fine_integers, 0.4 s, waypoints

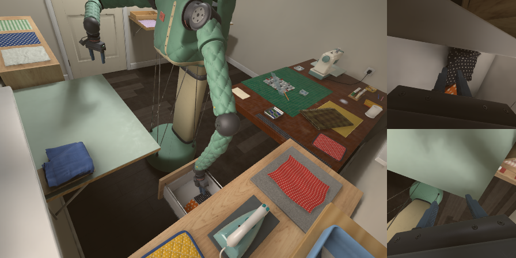R 494 -252 1011, -1 0 -100, 58 -81 0, 66. L 201 672 404, -1 46 -89, -1 89 46, 22. Base. Camera 837 1038 1663, -53 -50 -69, -78 61 16
49435,-25196,101131,-29911,-9561,111,6564,20123,67194,40409,138,-30492,-7349,2152,0,0,0

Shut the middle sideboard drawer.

49423,-25190,101138,-29913,-9561,113,6564,21007,67739,50155,173,-31334,-2410,2153,1,-2,0
